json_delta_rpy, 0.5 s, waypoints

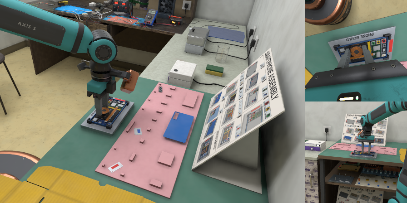R 414 276 41, -2 0 -100, -2 100 0, 37. Camera 749 -311 523, -21 81 -55, 95 31 9

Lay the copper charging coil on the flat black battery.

{"arm": {"position": {"x": 0.6, "y": -0.5, "z": -7.9}, "grip": 0.32}}
